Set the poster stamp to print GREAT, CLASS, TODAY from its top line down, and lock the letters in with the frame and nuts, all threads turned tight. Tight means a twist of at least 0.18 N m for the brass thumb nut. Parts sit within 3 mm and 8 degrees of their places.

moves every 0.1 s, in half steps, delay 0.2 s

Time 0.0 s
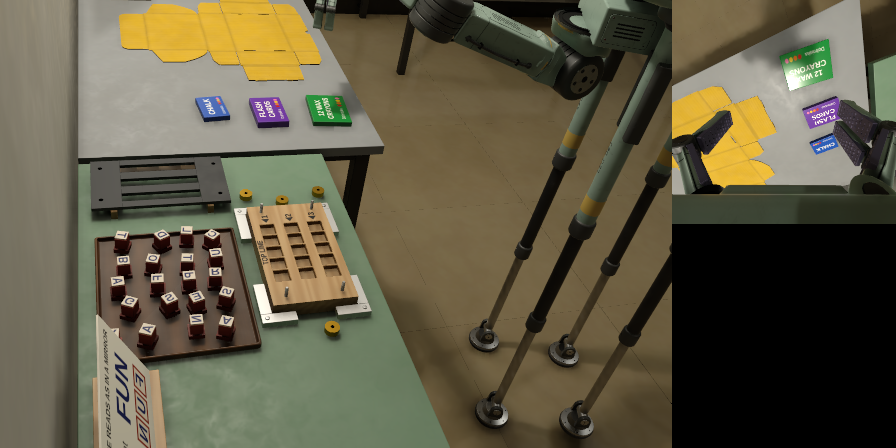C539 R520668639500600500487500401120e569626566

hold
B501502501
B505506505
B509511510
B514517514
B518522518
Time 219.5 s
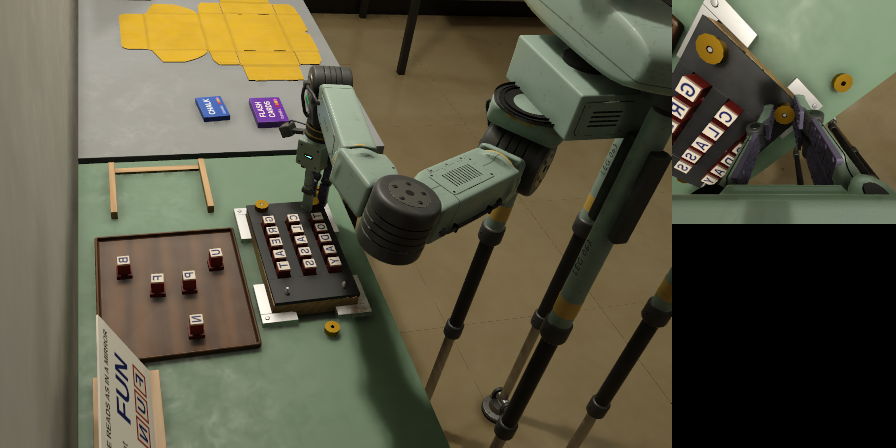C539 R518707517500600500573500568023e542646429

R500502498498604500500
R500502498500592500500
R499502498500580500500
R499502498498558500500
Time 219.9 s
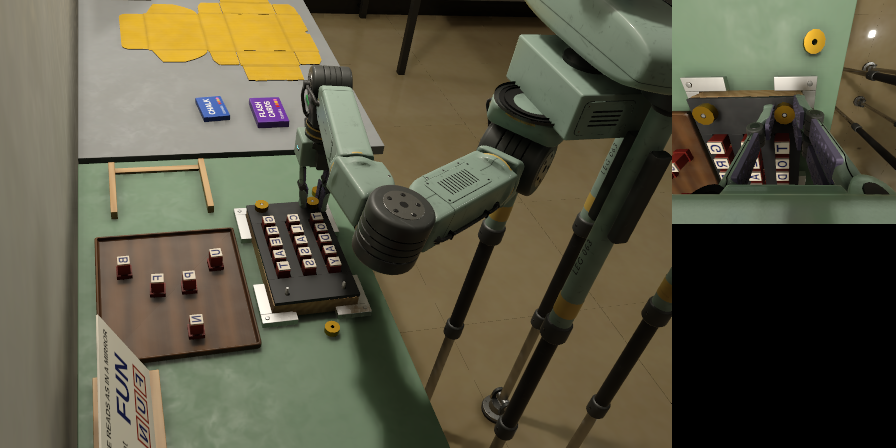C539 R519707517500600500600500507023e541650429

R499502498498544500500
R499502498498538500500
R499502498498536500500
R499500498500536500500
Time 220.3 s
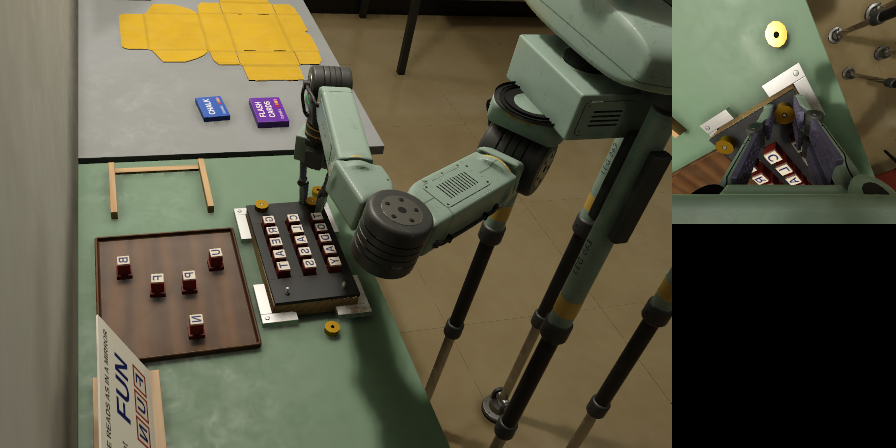C539 R519707517500600500592500462023e541652429

R499500498500538500500
R499500498498538501500
R500500500500500500500
hold
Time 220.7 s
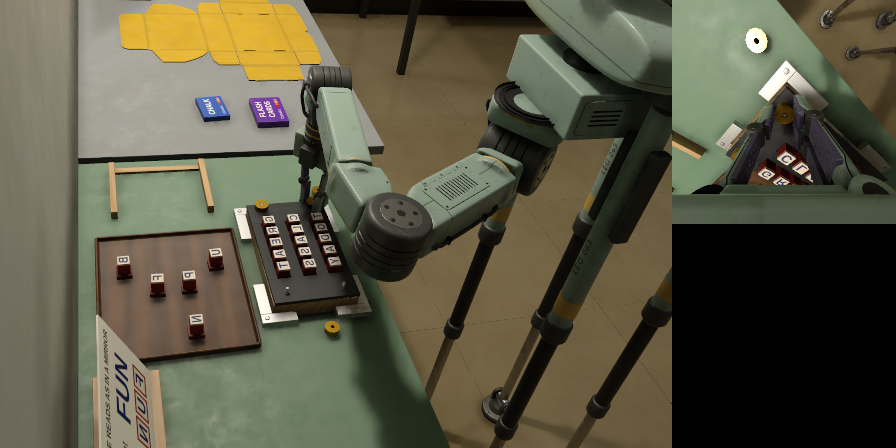C539 R519707517500600500579500438023e541653429

hold
hold
hold
R500500500500502500500
R498500500500512500500
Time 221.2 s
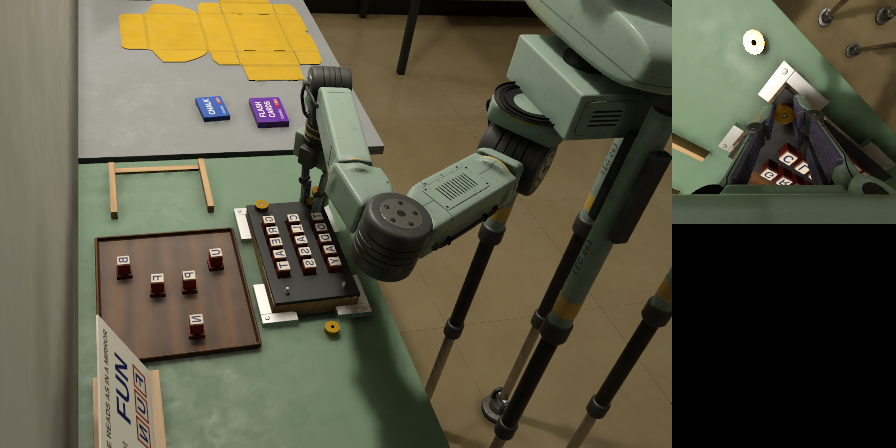C539 R519707517500600501582500443023e541653429

R498500500498524501500
R498500500498526501500
R499500498500520502500
R497500497500512500500
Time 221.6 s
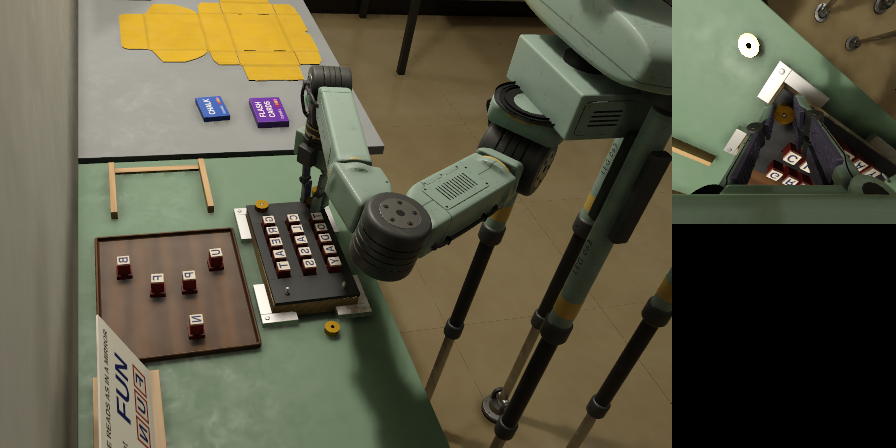C539 R519707517500600500574500433023e540653429

hold
hold
R496500499500508502500
R496500499500516502500
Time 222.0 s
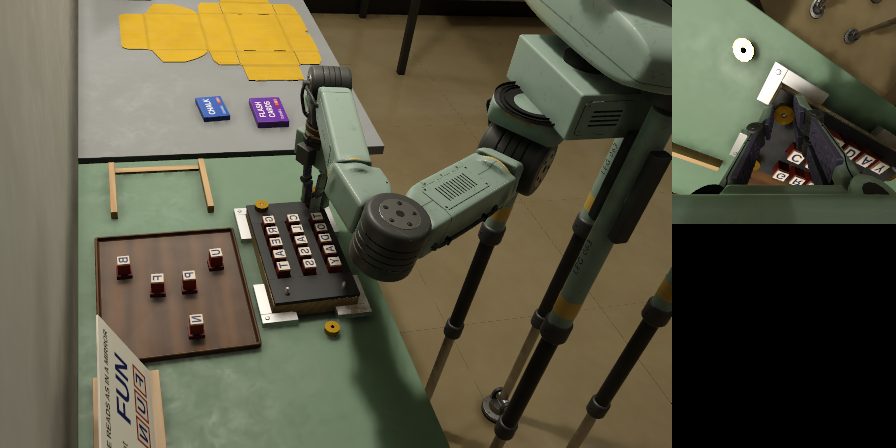C539 R519707517501600500571500430023e540653429

R494500499500516502500
R494500499500514502500
R497500497
hold
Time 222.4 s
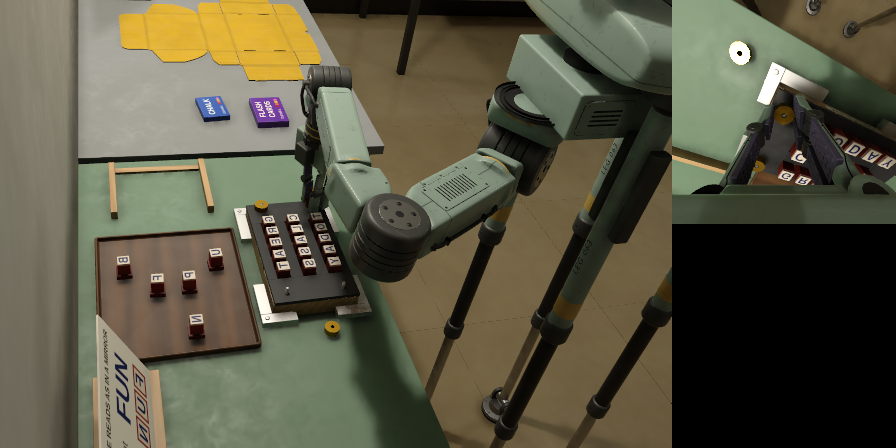C539 R519707517501600500564500423023e540653429

hold
R500500500500500500500
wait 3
R500500500500500500510
R500500500500500500509
hold
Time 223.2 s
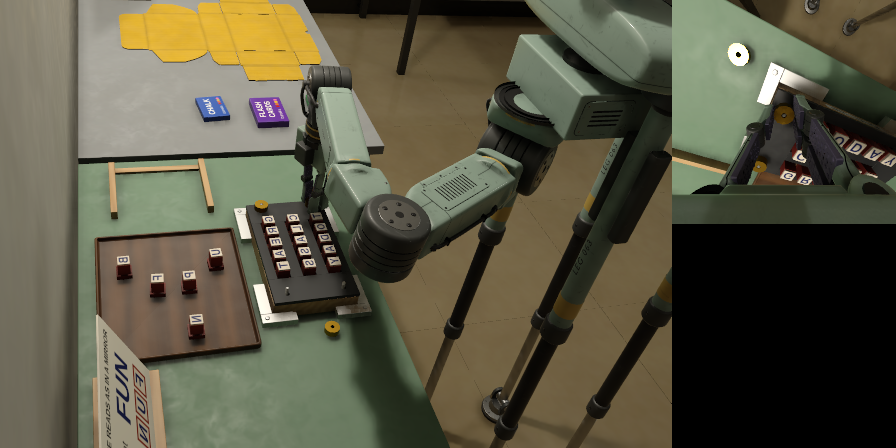C539 R519707517500600500563500422023e540653429

hold
hold
hold
R498488500500502502500
R496474499500500502506
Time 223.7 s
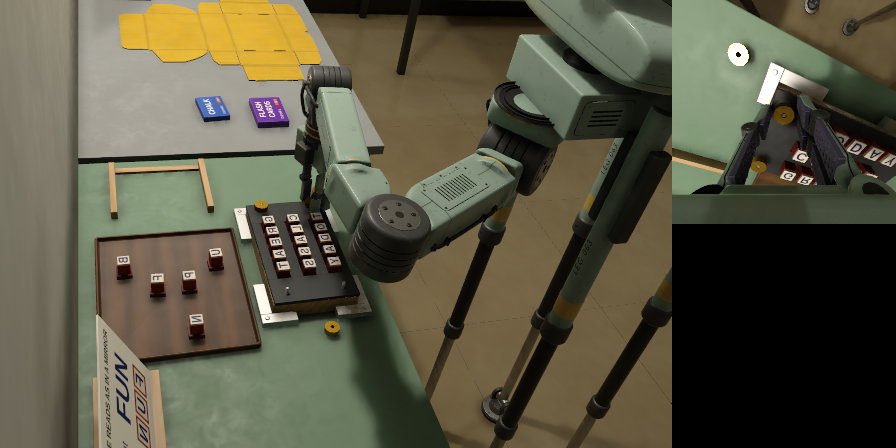C539 R519707517500600500563500422032e540653429

R498468500
R500468502500492500500
R502478509500476500500
R503490515500458500500
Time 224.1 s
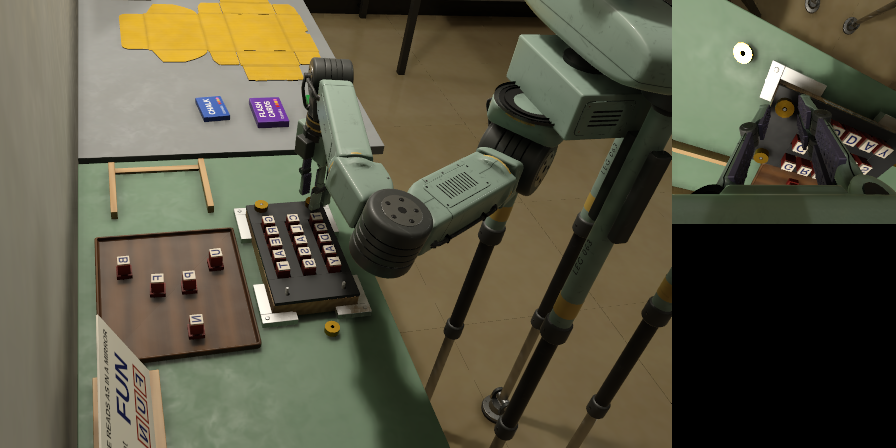C539 R518701517499600500565501424038e540650430

R503498523500436500500
R505500532500418500500
R506502536500408500500
R507500539500402500500
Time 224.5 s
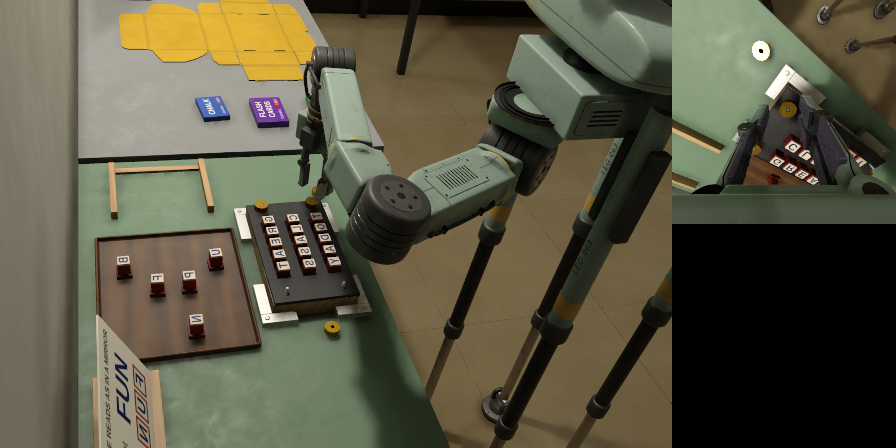C539 R519700522499600500591500459038e537644434

R506502536502402500500
R506504536502404500500
R506518536502404499500
R504532534500410500500e478490532
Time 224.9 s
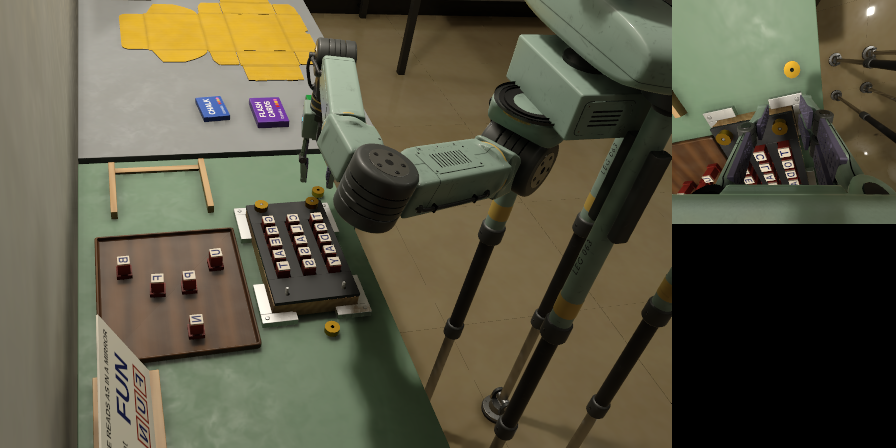C539 R520700529500600499597501523038e532637441

R504538528500422500500e479500528
R505536524502436500500
R504528515502458500500
R502518509500474500500
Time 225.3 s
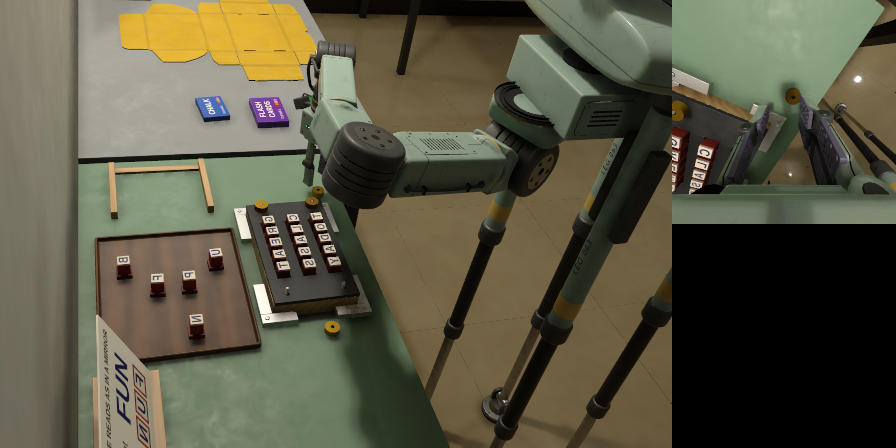C539 R521708536500600500562500579038e528636447

R501508504500488500500
hold
hold
hold
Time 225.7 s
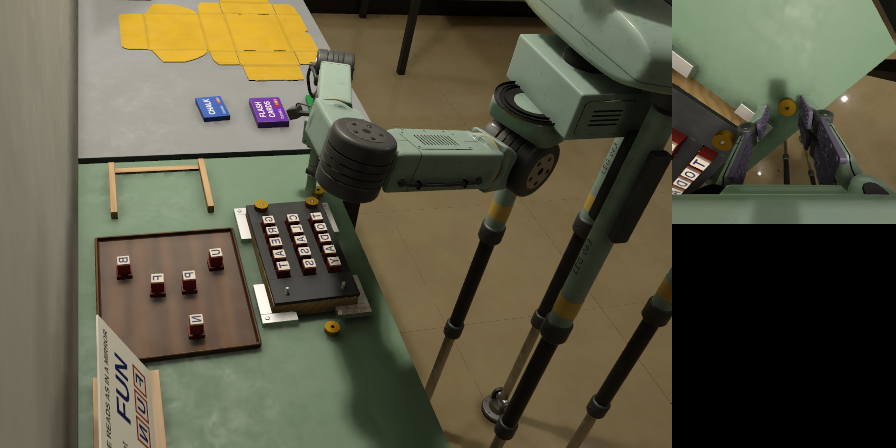C539 R521710538500600500552500586038e527636449

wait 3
R502506500
R504516501
R504522501
R502524500
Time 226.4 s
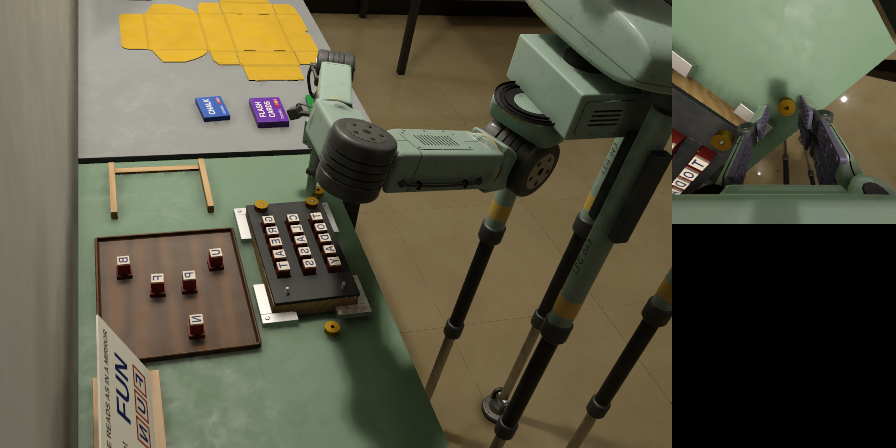C539 R522712538500600500552500586038e526637449

R500518502
R500512500
R500506500
hold
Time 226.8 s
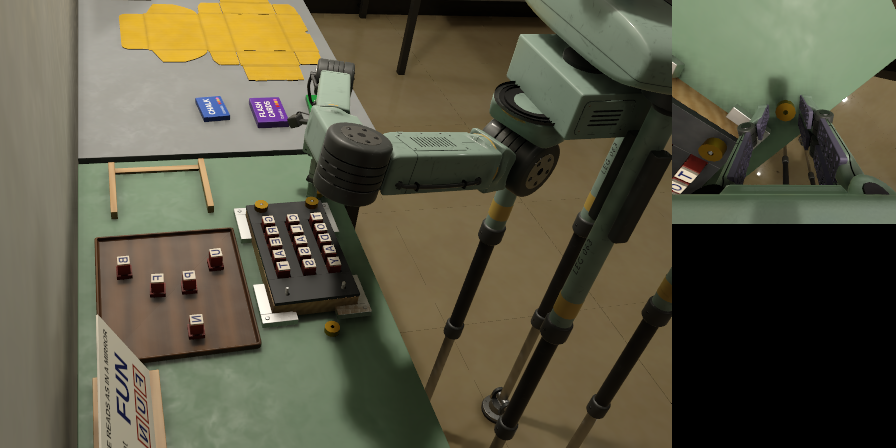C539 R522715538500600500552500586038e526639449

hold
R500500500500500500479
hold
hold
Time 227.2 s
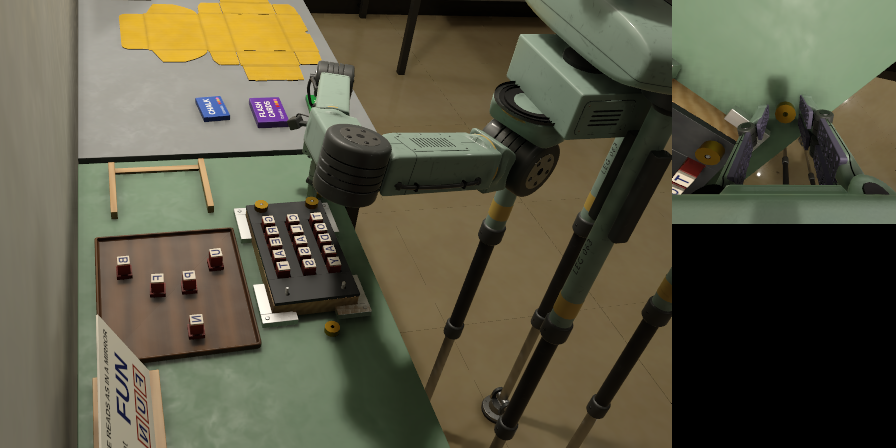C539 R522716538500600500552500586035e526639449

hold
hold
hold
R500500500500500500492
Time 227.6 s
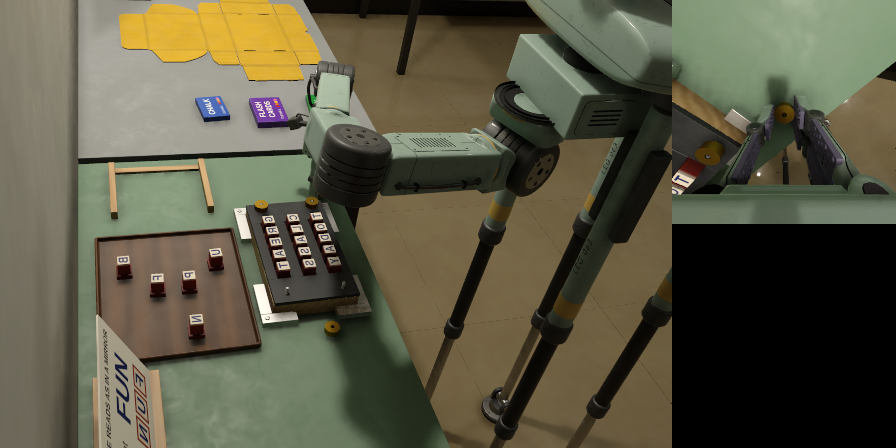C539 R522716538500600500552500586023e526639449

hold
hold
hold
R500486500
R501470496500496500500
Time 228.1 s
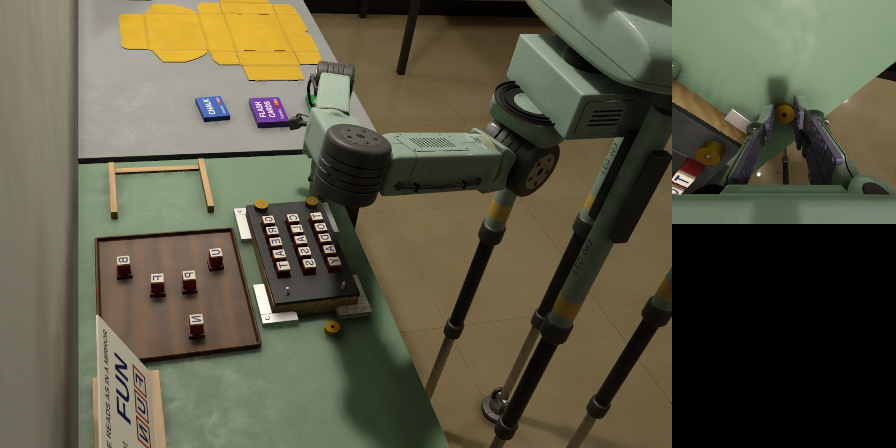C539 R522716538500600500552500586023e526639449

R502450482500482500500
R505434462500464500500
R509434436500438500500
R512446415500416500500
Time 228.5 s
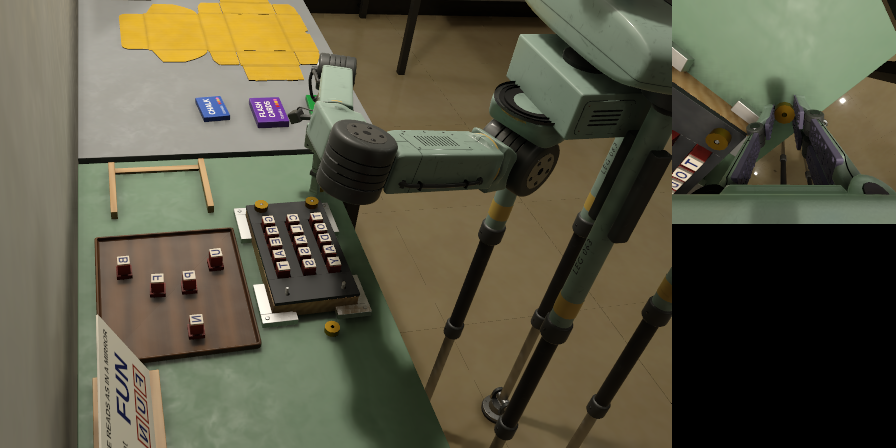C539 R522708535500600500544500590023e531633445

R514466400500402498500e600470417
R516484393500396498500e604506412
R516496391498394500500e606518417
R515500388498392500500e617502432
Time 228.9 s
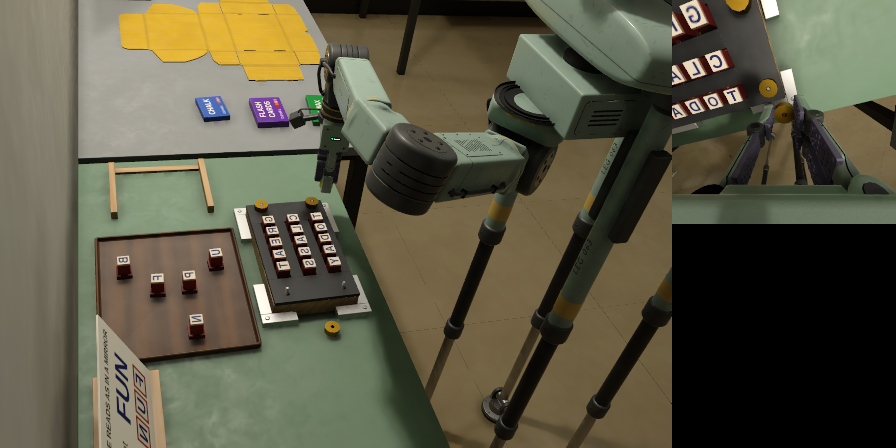C539 R525698516500600501481499598023e552628427

R514500390499392498500e626486448
R515500388499392498500e631482460
R516502393498396500500e628484471
R514504398498400500500
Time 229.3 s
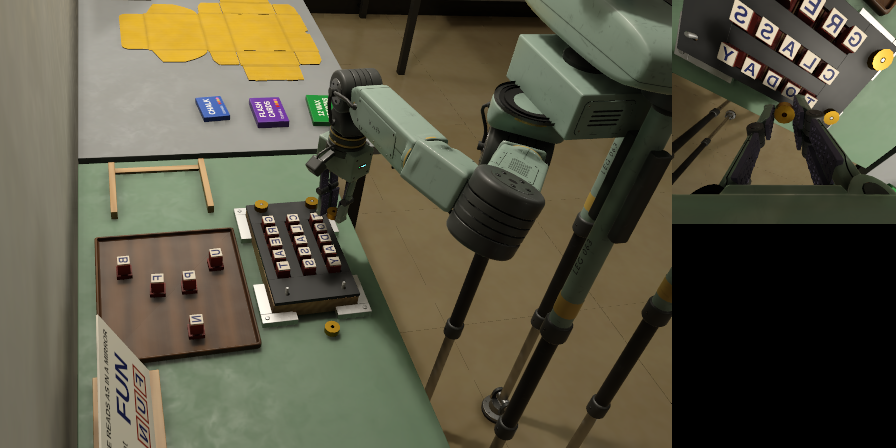C539 R529697492500600501415500553023e579627414

R513508411498412500500
R511512429500430500500
R505512452500454500500
R503510472498472500500
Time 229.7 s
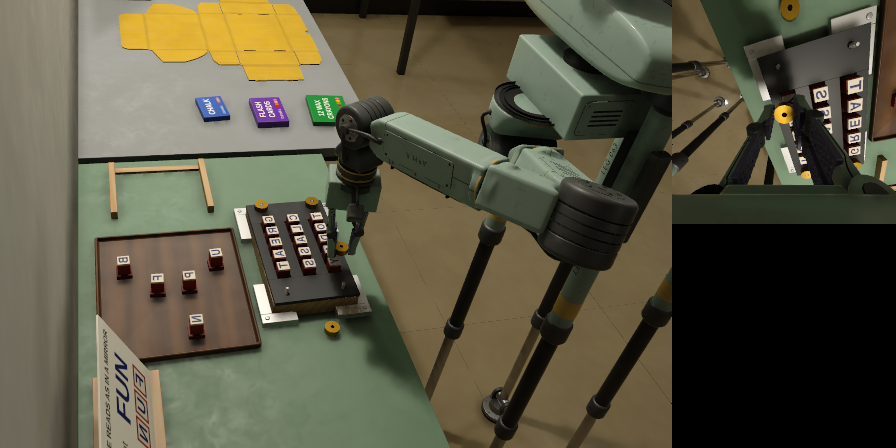C539 R532699472500600500401500486023e601625413

R501506488498488500500
hold
R500498500
hold
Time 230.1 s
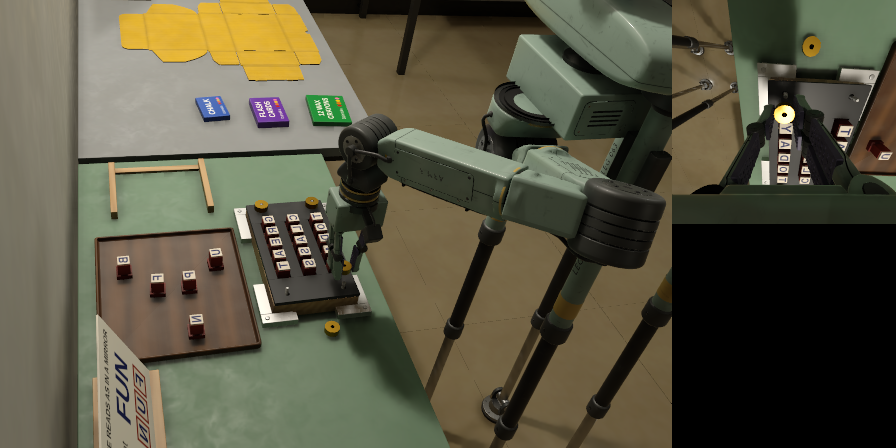C539 R533701466500600500405500468023e604624413

hold
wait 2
R501502494
R503504486
R504506484
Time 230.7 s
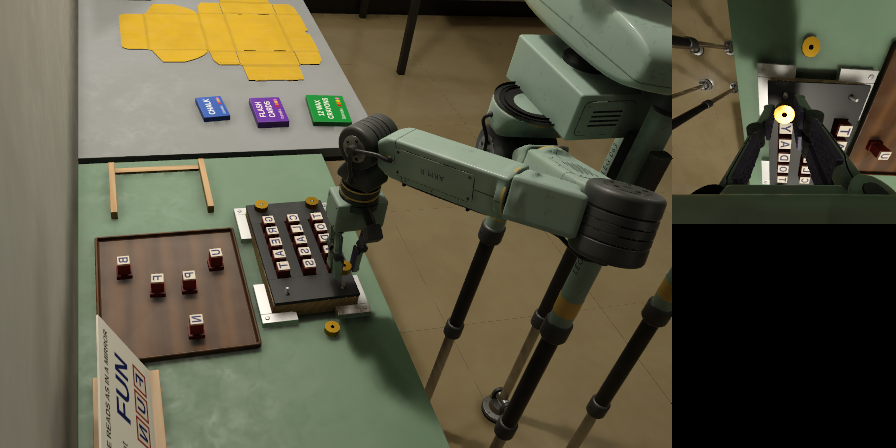C539 R533700466500600500405500468023e605624413

R503508486
R502508490
R501506496
R500504498
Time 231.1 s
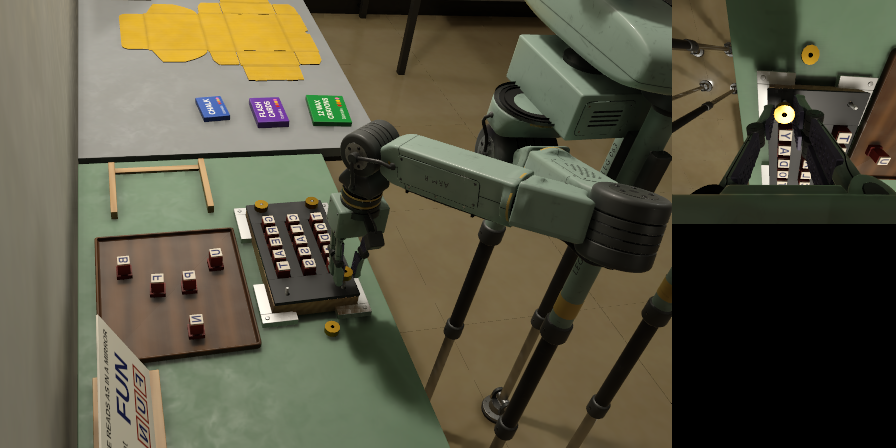C539 R534702463500600500405500468023e607625413

hold
hold
hold
hold
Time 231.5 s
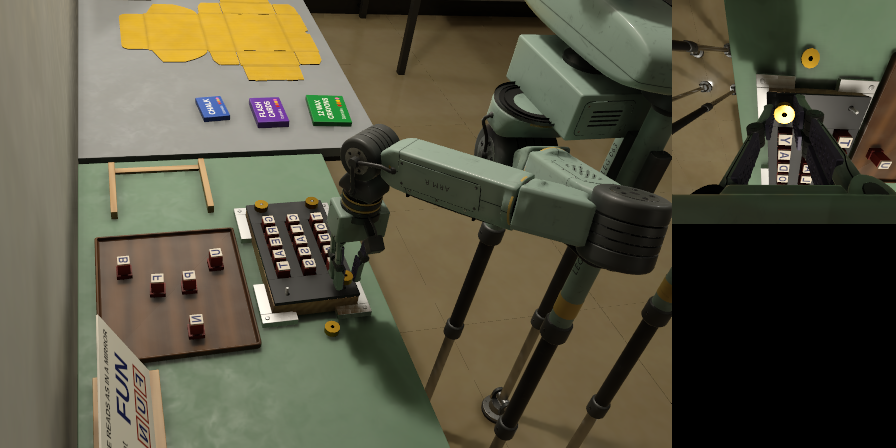C539 R534703463500600500405500468023e607625412

R500504500
R500506500
R500506502
R500506502
R500508500
R500508500
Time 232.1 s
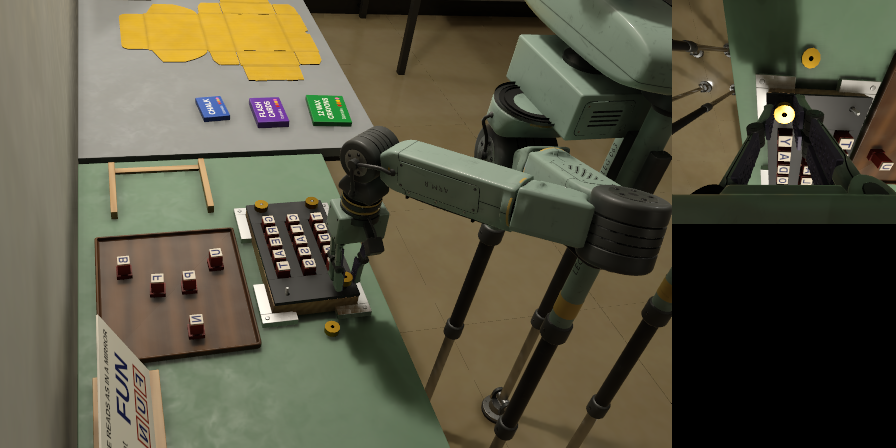C539 R534704463500600500405500468023e607626412

R500508500
R500506500
hold
hold
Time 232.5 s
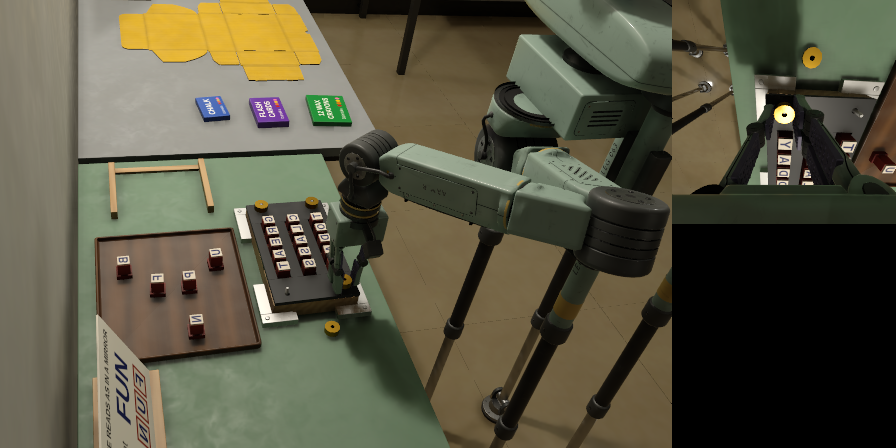C539 R534706463500600500405500468023e606627412

R500500500500526500500
R500500500500558500500e500524492
R500502500500584500500
R500502500500600500500
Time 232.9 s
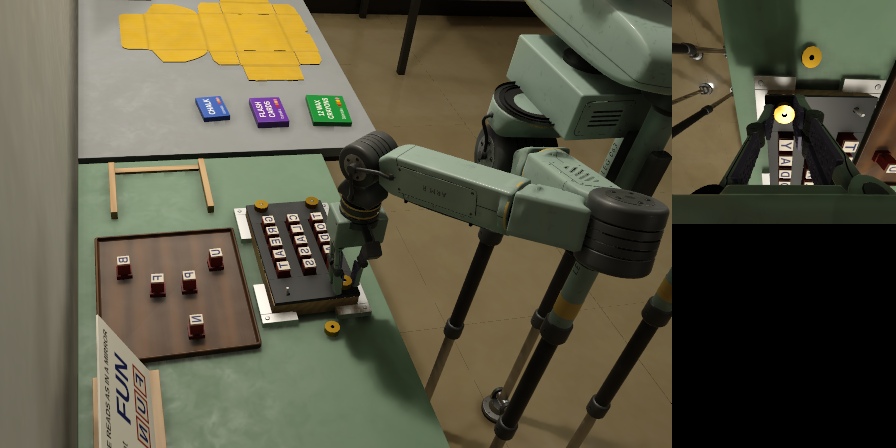C539 R534706463500600500402500482023e606629411

R500502500500610500500
R498502500500612500500
R498502500500610500500e496538491
R498502500500612500500
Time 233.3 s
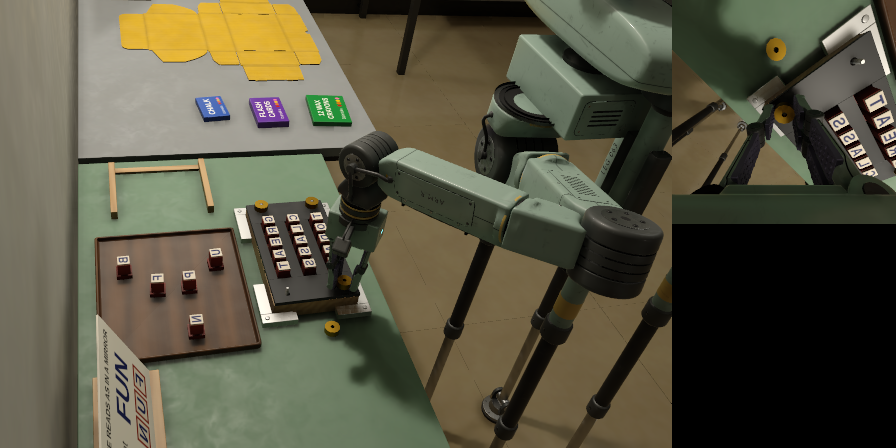C539 R534706463500600500415500553023e606635409

R498502500500612500500
R498502500500612500500
R498502500500612500500
R500502500500610500500
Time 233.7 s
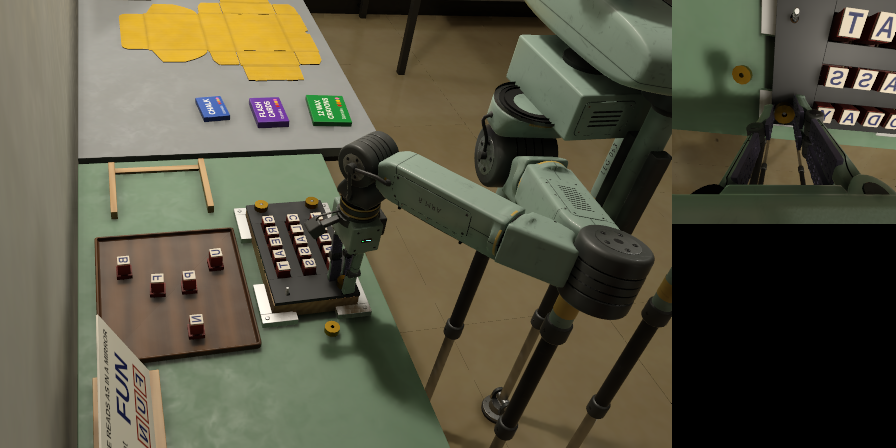C539 R533706463500600500484500599023e605642408

R500502502500612500500
R500502502500610500500
R500502502500610500500e492528498
R500502502500612500500
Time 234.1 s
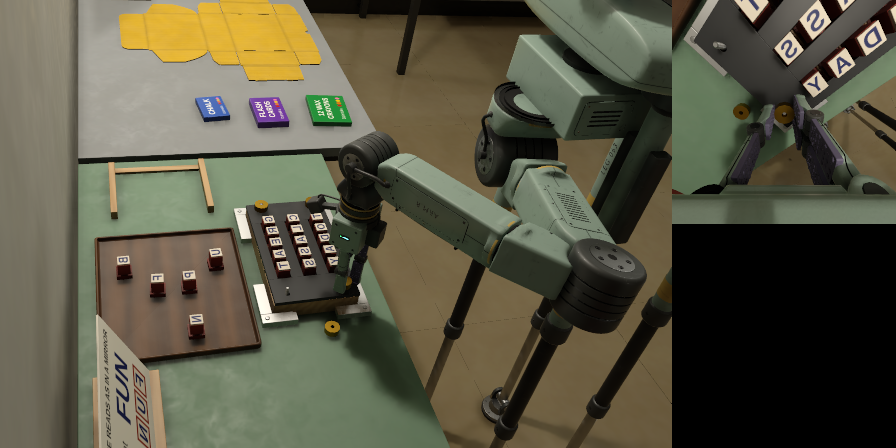C539 R533706463500600500569500572023e604647407

R500502502500612500500
R500502502500612500500
R500502502500610500500
R500502502500610500500e497526497
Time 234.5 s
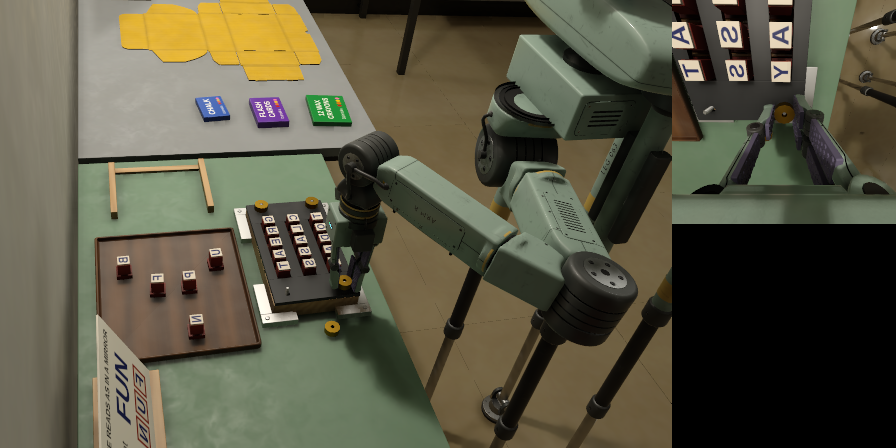C539 R533706463500600500600500507023e603653407

R502502500500612500500
R502502500500612500500
R502502500500610500500e504488501
R502502500500610500500
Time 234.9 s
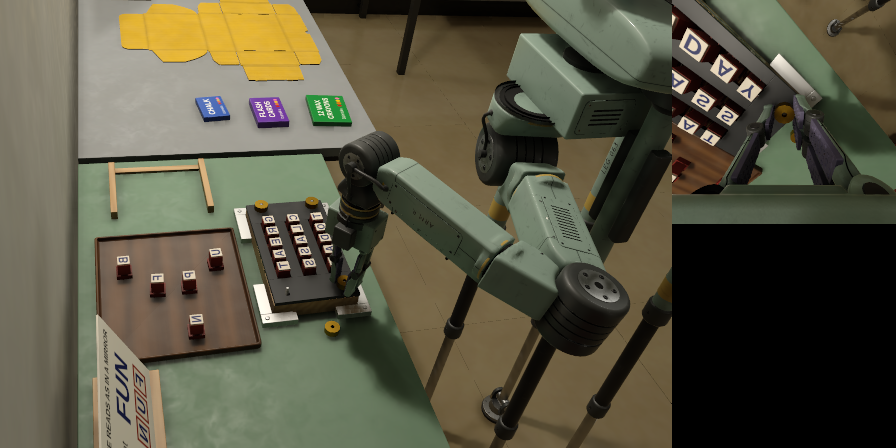C539 R534706463500600500572500431023e603657406

R502502500498610500500e500500498
R502502500500606500500
R502502500500594500500
R500502500500568500510
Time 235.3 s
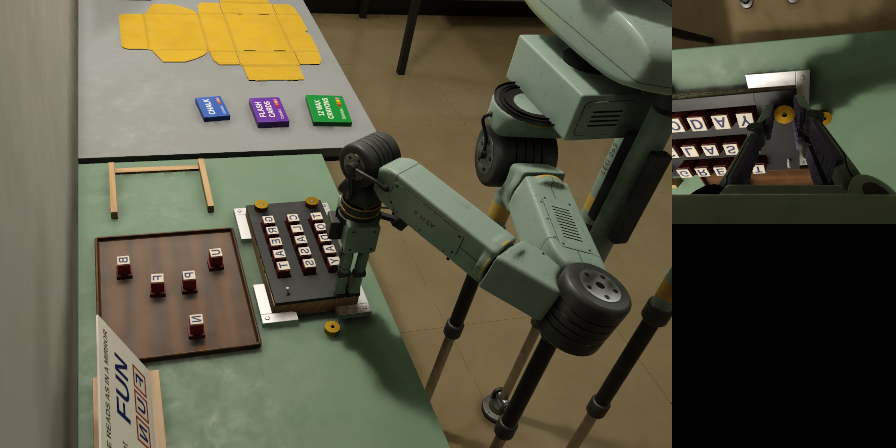C539 R534706463500600500499500400023e604657406

R500502500500512500509
R500502502500456500500
R498500501500414500500
R498500500500392500500
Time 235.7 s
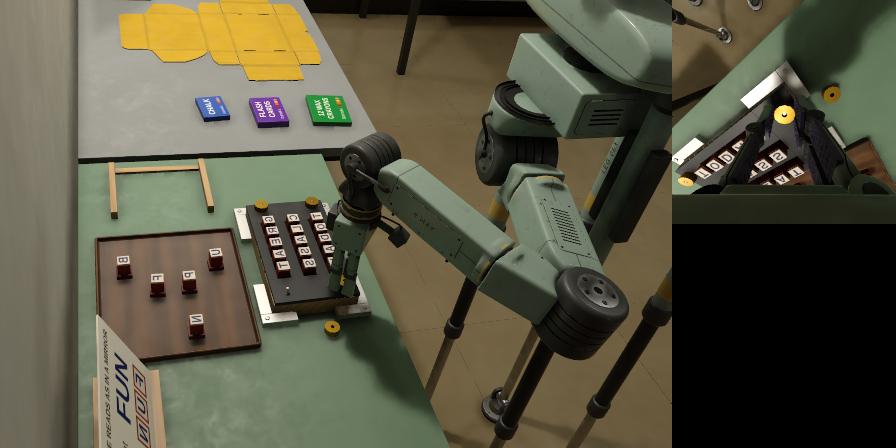C539 R534706463499600500470500405030e604657406

R500500500500386500500
R500500500500382500500
R498500500500384500500
R498500500502384500500
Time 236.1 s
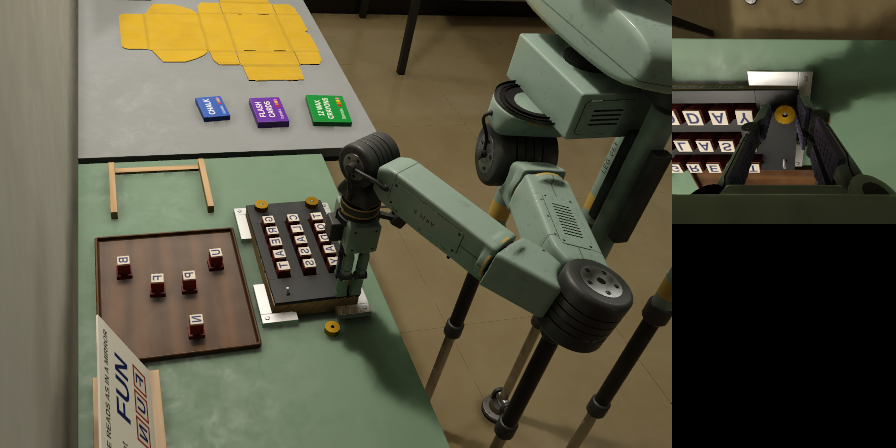C539 R534706463500600499557500418032e604652407

R500500498500382500500
R500500498500382500500
R500498500500382500500
R500498500500384502500
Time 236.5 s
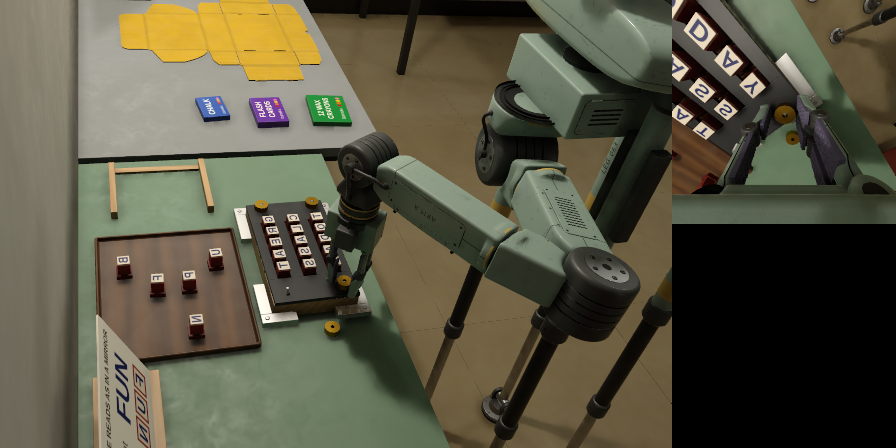C539 R533706463500600500600499491032e604647407

R500500498500384500500
R500500500502384500500
R500500500500382500500
R502500500500384500500
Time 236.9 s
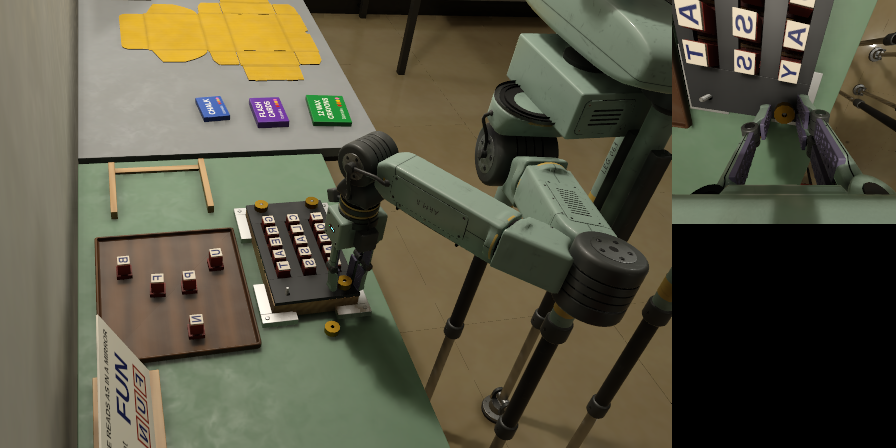C539 R533706463500600500570500571032e605640408

R502500500500384502500e509474506
R500500498500382502500
R500500500500380500500
R500500500500382500500
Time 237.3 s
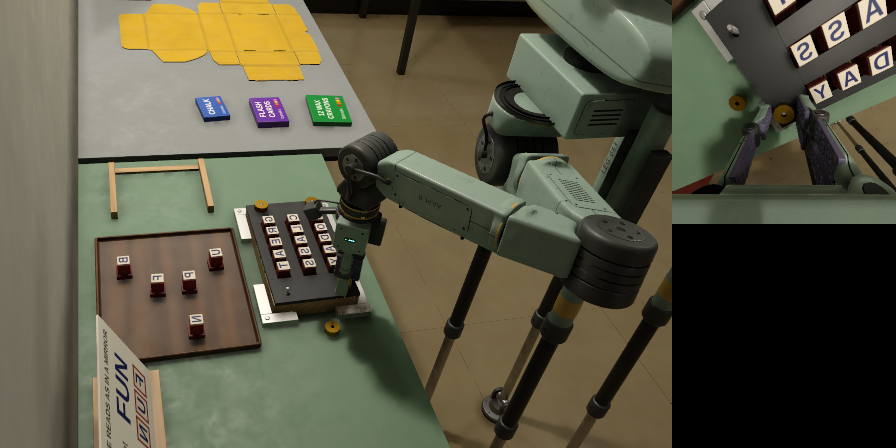C539 R534706463500600500502500600032e606634410

R502500500500382500500
R502500500502382500500e504500501
R500500500502382500500e503512497
R498500500500384500500e500492502
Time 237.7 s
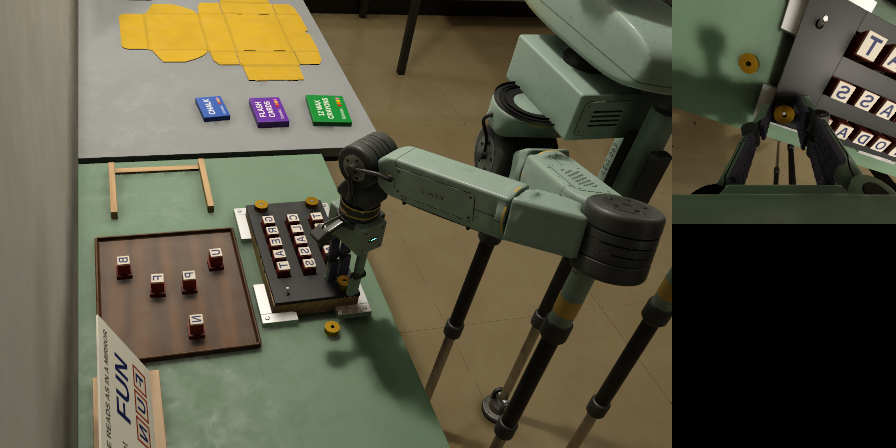C539 R534706463500600500417500556032e606629411

R500500500498382500500e498502500
R500500502500386500500e500506498
R500500502500402500500
R500500500500422500500
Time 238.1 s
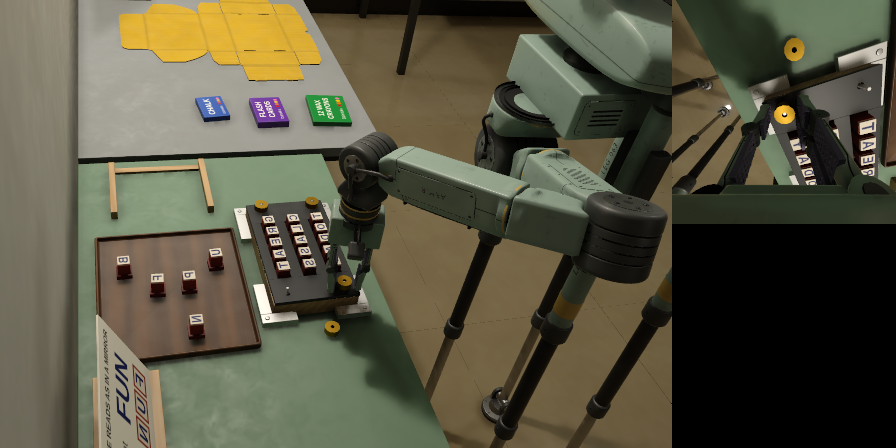C539 R534706463500600500401500484032e606629411

R500500502500460500500
R500500500500486500500
hold
hold
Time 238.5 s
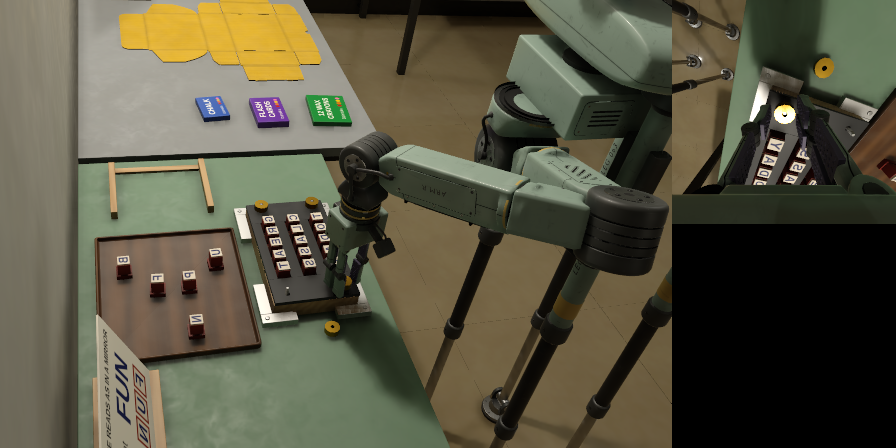C539 R534706463500600500419500441032e606626412

R500498500500530500486
R500498500500562500500e502526490
R500500498500588500500
R500500498500606500500
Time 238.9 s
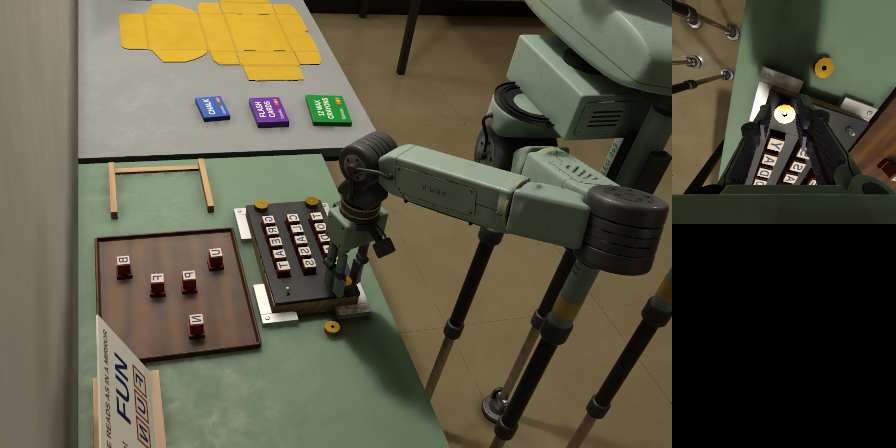C539 R534706463500600500411500454029e606628411

R500502500500618500500
R500502500500618500500
R500502500500616500494e496538491
R500502500500616500500
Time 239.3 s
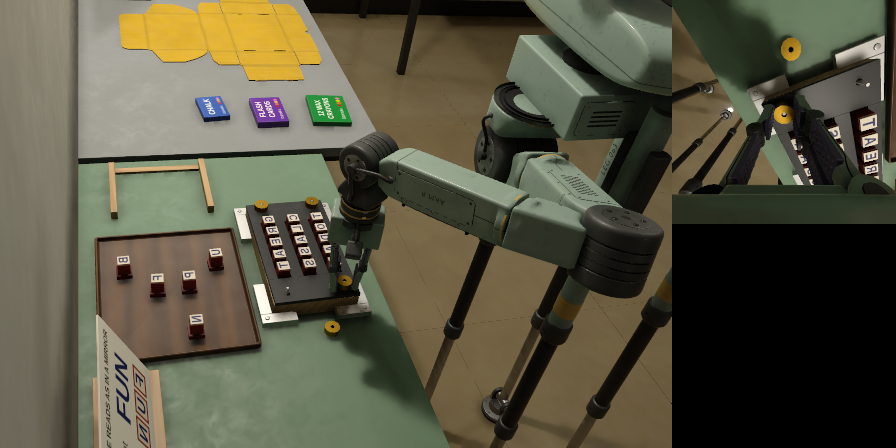C539 R534706463500600500405500532023e606635409

R500502500500618500500
R500502500500618500500
R500502500500618500500
R500502500500618500500e495530497
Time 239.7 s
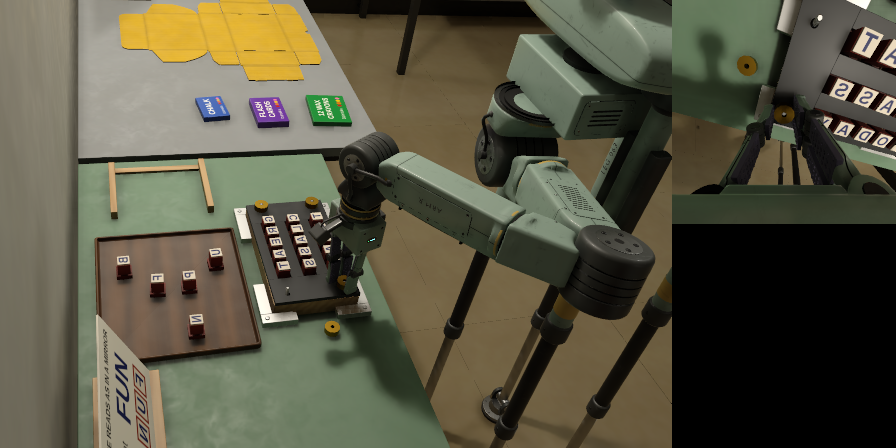C539 R534706463500600500464500593023e605642408

R500502500498618500500
R500502500498616500500
R500502498500616500500e494532499
R500502498500616500500
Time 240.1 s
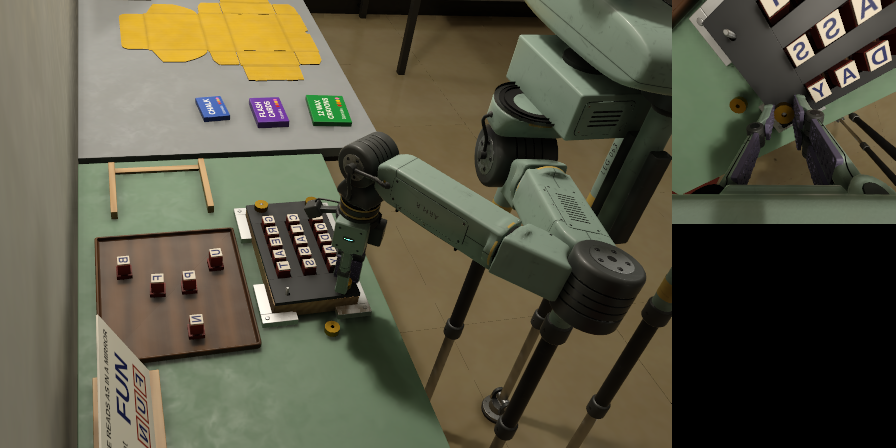C539 R533706463500600500559500581023e604648407

R500502500500618500500
R500502500498616500500
R498502500498616500500
R498502500500616500500
